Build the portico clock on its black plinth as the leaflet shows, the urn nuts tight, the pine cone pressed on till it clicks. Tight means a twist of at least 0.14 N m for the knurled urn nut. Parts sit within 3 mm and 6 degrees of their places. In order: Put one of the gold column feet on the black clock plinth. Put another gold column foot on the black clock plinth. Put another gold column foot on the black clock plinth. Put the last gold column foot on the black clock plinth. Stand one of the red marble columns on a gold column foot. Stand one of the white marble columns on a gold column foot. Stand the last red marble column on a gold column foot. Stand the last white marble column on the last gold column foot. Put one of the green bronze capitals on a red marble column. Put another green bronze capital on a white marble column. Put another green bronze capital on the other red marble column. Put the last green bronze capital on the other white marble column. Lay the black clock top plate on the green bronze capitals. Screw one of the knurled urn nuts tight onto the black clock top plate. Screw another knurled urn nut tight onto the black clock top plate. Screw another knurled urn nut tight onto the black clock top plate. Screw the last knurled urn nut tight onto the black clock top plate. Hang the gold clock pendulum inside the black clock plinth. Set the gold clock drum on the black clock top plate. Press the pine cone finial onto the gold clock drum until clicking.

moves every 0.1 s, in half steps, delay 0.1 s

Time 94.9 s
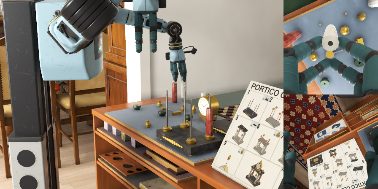C515 R500546555500600500502500600112t519434631i519566631m481566631r481434631e470520491 L540612751511599501512500401015t518515630i519484630m481495627r481505626e459539741

L488436382
L488438380t500481492i500531483m500518489r500482489
L488442380499498502500
L489444378499496502500t500482492i500530484r500483490
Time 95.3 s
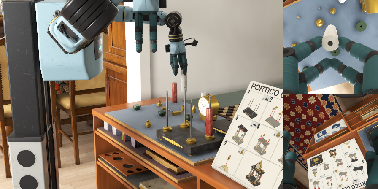C515 R500546555500600500502500600112t519434631i519566631m481566631r481434631e470520491 L538601731511599502513500401016t518515630i519484631m481495627r481505627e457539742

L489446378m500517490
L487448377497496501500
L488450375
L488452375497496501500t500482493i500529485r500484491
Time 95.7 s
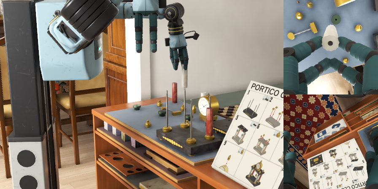C515 R501546555500600500502500600112t519434631i519566631m481566631r481434631e470520491 L536592709511599502516501401016t518515630i519484631m481495627r481505627e463537741

L486454374e568478484
L486456374499496502500e575468479
L487458373t500483493m500516491
L487460373500496500500i500528486m500515492r500485492
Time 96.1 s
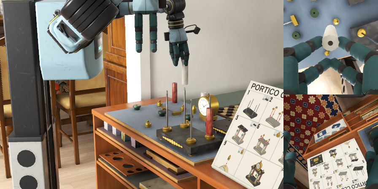C515 R500546555500600500502500600112t519434631i519566631m481566631r481434631e470520491 L535584688510599502518500402016t518515630i519484631m481495627r481505627e475533738

L485462372t500484493i500527486m500514492r500486492
L485464372497496501500i500526487
L485468372t500485494m500513493r500487493
L486470370497498501500e592456422
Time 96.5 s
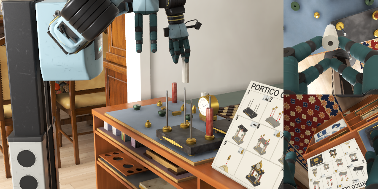C515 R501546555500600500502500600112t519434631i519566631m481566631r481434631e470520491 L533577665510599503520501402016t518515630i519484631m481495627r481505627e492526729

L487474368497498501500i500525488
L485478367r500488493
L484484369497496501500
L485492376
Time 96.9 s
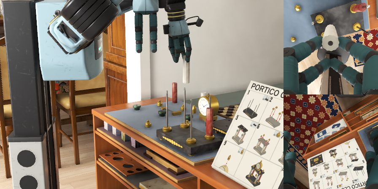C515 R501546555500600499502501600112t519434631i519566631m481566631r481434631e470520491 L531573642510599503521501402016t518515630i519484631m481495627r481505627e507519712

L487500386
L488512400e540488410
L489522424
L491532450498498499500
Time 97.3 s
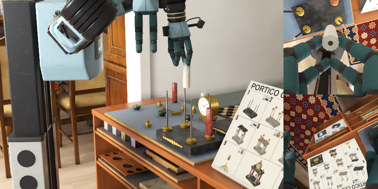C515 R501547554500600500502500600112t519434631i519566631m481566631r481434631e470520491 L530573623510599503523501403016t518515630i519484631m481495627r481505627e515516696

L495530472
L497520489
hold
hold
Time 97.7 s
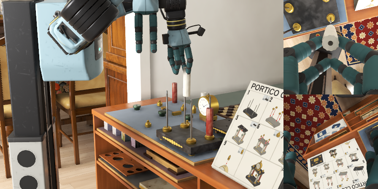C515 R501547554500600500502500600112t519434631i519566631m481566631r481434631e470520491 L529578618510599503524500403016t518515630i519484631m481495627r481505627e517518692

hold
hold
hold
L498500504
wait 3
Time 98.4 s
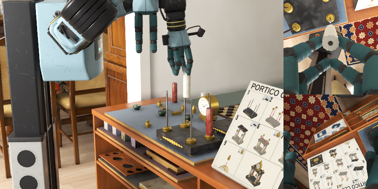C515 R501547555500600500502500600112t519434631i519566631m481566631r481434631e470520491 L529578618510599502524500403016t518515630i519484631m481495627r481505627e517518692

L504500505
L512502507
L517504507
L517506507
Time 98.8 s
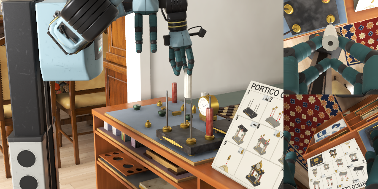C515 R500547554500600500502500600112t519434631i519566631m481566631r481434631e470520491 L531579618510599502524500403016t518515630i519484631m481495627r481505627e517518693

L512506504
L507506504
L501506503
L499508502
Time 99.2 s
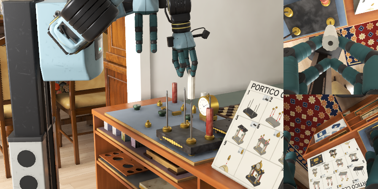C515 R501547555500600500502500600112t519434631i519566631m481566631r481434631e470520491 L533580619510599502524500403016t518515630i519484631m481495627r481505627e517519693

L497510501
L497510501
L498508504
hold
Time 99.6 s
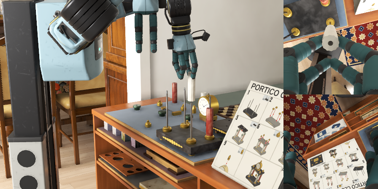C515 R501547555500600500502500600112t519434631i519566631m481566631r481434631e470520491 L533582619510599502524500403016t518515630i519484631m481495627r481505627e517520693

hold
hold
L497506501
L497514501
L497522501
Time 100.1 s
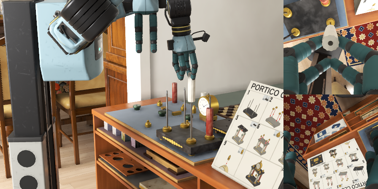C515 R500547555500600500502500600112t519434631i519566631m481566631r481434631e470520491 L533583619510599502524500403016t518515630i519484631m481495627r481505627e518521693

L496526503
L496530503
L496534503
L497540501
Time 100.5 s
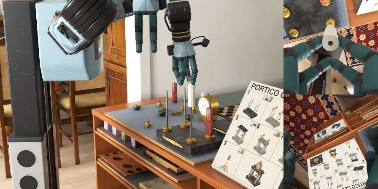C515 R501547555500600500502500600112t519434631i519566631m481566631r481434631e470520491 L533588619510599503524500403016t518515630i519484631m481495627r481505627e518523693

L497542501
L497548501
L496550503
L496554503
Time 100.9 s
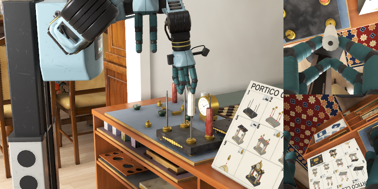C515 R501547555500600500502500600112t519434631i519566631m481566631r481434631e470520491 L533596619510599503524500403016t518515630i519484631m481495627r481505627e519527692

L496556503
L497558501
L499556502
L498550504
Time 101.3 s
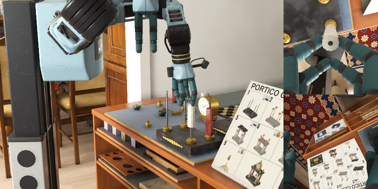C515 R500546555500600500502500600112t519434631i519566631m481566631r481434631e470520491 L533607619510599503524500403016t518515630i519484631m481495627r481505627e520532690

L496542503
L496532503
L497524501
L499514502
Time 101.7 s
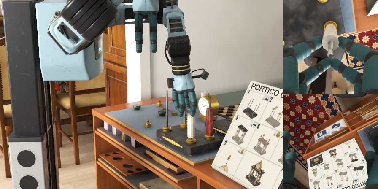C515 R501547555500600500502500600112t519434631i519566631m481566631r481434631e470520491 L533614619510599503524500403016t518515630i519484631m481495627r481505627e521535690

Le501498498
hold
hold
hold
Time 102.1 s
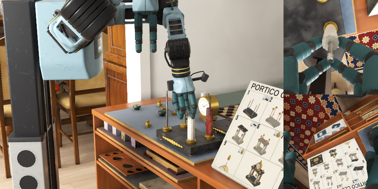C515 R500546555500600500503500600112t519434631i519566631m481566631r481434631e470520491 L533615619510599503524500403016t518515630i519484631m481495627r481505627e521535689

Lt500489496i500520491m500510495r500491495
Lt500496499i500507498m500503499r500497499
Lt500501500i500499500m500499500r500501500
Lt500503500i500497500m500497500r500503500
Lt500505500i500495500m500495500r500505500
Lt500512500i500489500m500485502r500515502
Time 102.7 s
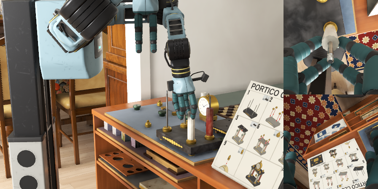C515 R500547554500600500502500600112t519434631i519566631m481566631r481434631e470520491 L533616619510599503524500403021t518518630i519481631m481492628r481508627e521535689

Lt500509500i500491500m500484503r500516503
Li500495500m500486503r500514503
Lm500491502r500509502
Lt500500501
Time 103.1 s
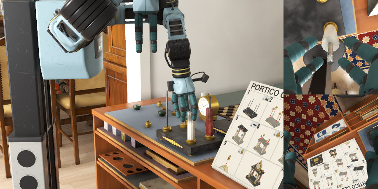C515 R500546555500600500502500600112t519434631i519566631m481566631r481434631e470520491 L533616619510599502524500403039t518527630i519472631m481477630r481523630e521535689

L497494501
L498470504m500498500
L498438504r500501500
L500406509
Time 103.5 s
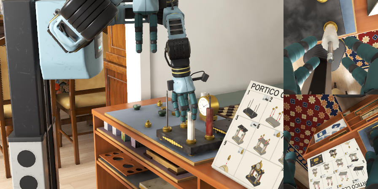C515 R501547554500600500502500600112t519434631i519566631m481566631r481434631e470520491 L533613619510599502524500403039t518527631i519472631m481474631r481526631e520533690

L502386517
L504378534
L509380550
L513394573
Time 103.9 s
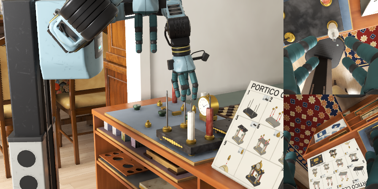C515 R500547554500600500502500600112t519434631i519566631m481566631r481434631e470520491 L534593622511599502524499403039t518527631i519473631m481473631r481527631e517524698

L516408593
L516430609
L516450622e433492591
L517470629
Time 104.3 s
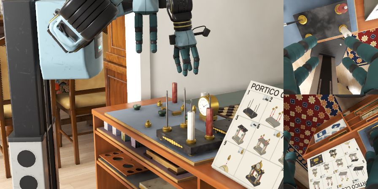C515 R500547555500600500502500600112t519434631i519566631m481566631r481434631e470520491 L537578639511599502523499403039t518527631i519473631m481473631r481527631e507520713

L515484633
L512498634
L509508635
L507518635
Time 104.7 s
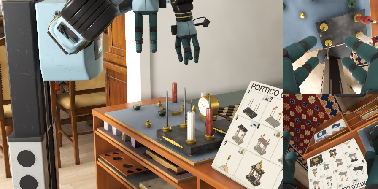C515 R500546555500600500502500600112t519434631i519566631m481566631r481434631e470520491 L539575662510599501523499403039t518527631i519473631m481473631r481527631e493525728

L505524634
L503528633
L500532630
L498536631
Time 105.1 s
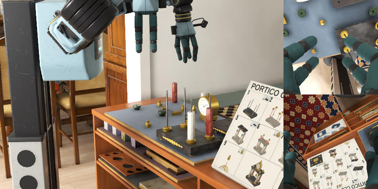C515 R500546555500600500502500600112t519434631i519566631m481566631r481434631e470520491 L541579685510599501523499403039t518527631i519473631m481473631r481527631e478532737

L498538631
L496542630
L494544629
L492546628
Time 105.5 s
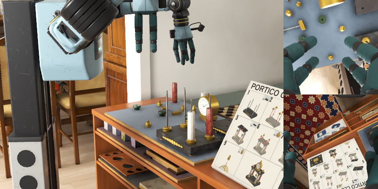C515 R500546555500600500502500600112t519434631i519566631m481566631r481434631e470520491 L541586708510600501523499403039t518527631i519473631m481473631r481527631e465536741

L491546627
L488548628
L486548627
L483550625
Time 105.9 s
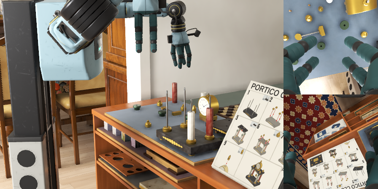C515 R500546555500600500502500600112t519434631i519566631m481566631r481434631e470520491 L539595730510600501523499403039t518527631i519473631m481473631r481527631e458538741

L481552624
L481552624
L479552623
L477552619
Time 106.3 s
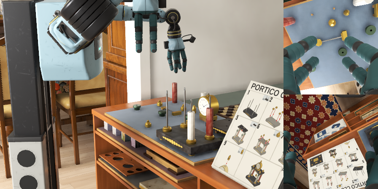C515 R500546555500600500502500600112t519434631i519566631m481566631r481434631e470520491 L537604752510600501523499403039t518527631i519473631m481473631r481527631e456539742

L477552615
L476548603
L479544589
L482540567
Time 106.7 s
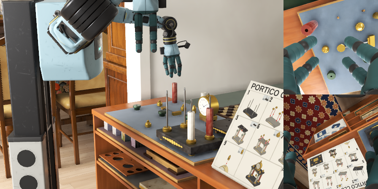C515 R500546555500600500502500600112t519434631i519566631m481566631r481434631e470520491 L533613771510600501523499403039t518527631i519473631m481473631r481527631e460539741

L485536549
L489524528
hold
hold
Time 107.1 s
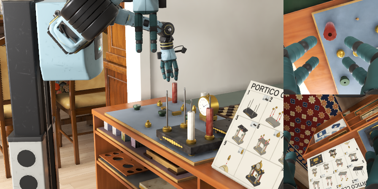C515 R501546555500600500502500600112t519434631i519566631m481566631r481434631e470520491 L531619779510600502523499403039t518527631i519473631m481473631r481527631e463540741

hold
hold
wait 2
L498498495
hold
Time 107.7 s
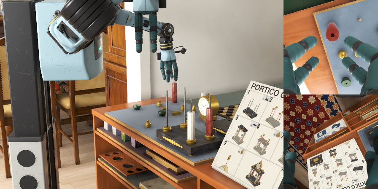C515 R501546555500600500502500600112t519434631i519566631m481566631r481434631e470520491 L531619780510599502524500403039t518527631i519473631m481473631r481527631e463540741

hold
hold
L498512499500512500500
L499526502500524500500
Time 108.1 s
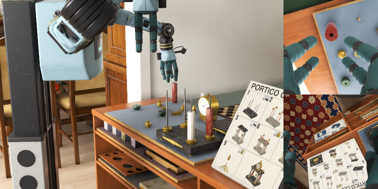C515 R500546555500600500502500600112t519434631i519566631m481566631r481434631e470520491 L531619779510599502522500402039t518527631i519473631m481473631r481527631e463540741

L499534502500522500500
L500534500500514500500
L501528498
L499522497
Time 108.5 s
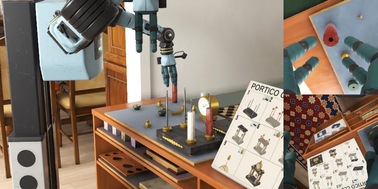C515 R501546555500600500502500600112t519434631i519566631m481566631r481434631e470520491 L532626780510600501511499401039t518527631i519473631m481473631r481527631e467541740

L498512499
hold
hold
hold
